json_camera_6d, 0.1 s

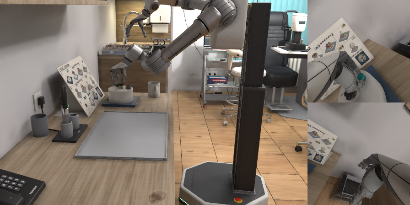R -119 -456 2110, -1 95 30, -96 -9 25, 104, tips 9 -10 133, 25 112 135, 7 113 135, -11 113 131. L -222 -119 1925, -2 95 31, 99 6 -14, 10, tips 16 -32 134, 16 -68 135, 7 -49 67, -11 -47 60. Base. Camera 574, 1 -95 -30
{"right": {"position": [-0.119, -0.456, 2.110], "rotation": [-0.268, 0.285, -0.921, -0.963, -0.088, 0.253], "gripper": 0.104, "thumb": [0.009, -0.010, 0.133], "index": [0.025, 0.112, 0.135], "middle": [0.007, 0.113, 0.135], "ring": [-0.011, 0.113, 0.131]}, "left": {"position": [-0.222, -0.119, 1.925], "rotation": [0.156, -0.302, 0.940, 0.988, 0.063, -0.144], "gripper": 0.010, "thumb": [0.016, -0.032, 0.134], "index": [0.016, -0.068, 0.135], "middle": [0.007, -0.049, 0.067], "ring": [-0.011, -0.047, 0.060]}, "base": [0.000, 0.000, 0.000]}

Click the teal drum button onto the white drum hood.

{"right": {"position": [-0.119, -0.456, 2.110], "rotation": [-0.268, 0.286, -0.920, -0.963, -0.088, 0.253], "gripper": 0.104, "thumb": [0.009, -0.010, 0.133], "index": [0.025, 0.112, 0.135], "middle": [0.007, 0.113, 0.135], "ring": [-0.011, 0.113, 0.131]}, "left": {"position": [-0.221, -0.113, 1.927], "rotation": [0.156, -0.303, 0.940, 0.988, 0.062, -0.144], "gripper": 0.000, "thumb": [0.017, -0.052, 0.127], "index": [0.020, -0.049, 0.129], "middle": [0.007, -0.049, 0.067], "ring": [-0.011, -0.047, 0.060]}, "base": [0.000, 0.000, 0.000]}
